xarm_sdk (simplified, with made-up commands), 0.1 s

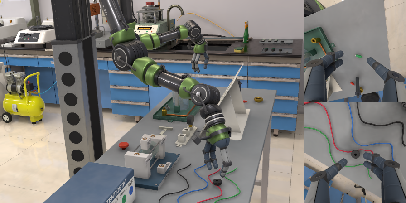R 531 -538 59, 0 0 -100, -55 83 0, 38, tips 0 -28 145, 12 27 146, -12 27 147. L 428 430 150, 0 0 -100, 57 82 0, 56, tips 0 37 145, 12 -36 147, -12 -37 146. Base. Camera 541 -1614 651, -18 93 -32, 98 17 -5
right.set_servo_cartesian([530.5, -537.7, 58.8, -179.9, -0.1, -146.4])
right.set_gripper_position(256)
right.move_thumb(0.0, -28.0, 145.4)
right.move_index(11.5, 27.0, 146.3)
right.move_middle(-11.5, 27.2, 146.8)
left.set_servo_cartesian([427.8, 429.8, 149.9, -180.0, 0.1, 145.3])
left.set_gripper_position(380)
left.move_thumb(0.0, 37.3, 145.3)
left.move_index(11.5, -35.9, 146.5)
left.move_middle(-11.5, -36.5, 146.5)
base.move(0.0, 0.0, 0.0)

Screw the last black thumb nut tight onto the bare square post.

right.set_servo_cartesian([531.4, -538.0, 51.9, -179.9, -0.1, -146.4])
right.set_gripper_position(258)
right.move_thumb(0.0, -28.2, 145.8)
right.move_index(11.5, 27.1, 146.2)
right.move_middle(-11.5, 27.4, 147.0)
left.set_servo_cartesian([428.0, 429.7, 149.7, -180.0, 0.0, 145.3])
left.set_gripper_position(381)
left.move_thumb(0.0, 37.5, 145.5)
left.move_index(11.5, -36.1, 146.7)
left.move_middle(-11.5, -36.6, 146.4)
base.move(0.1, 0.0, 0.0)
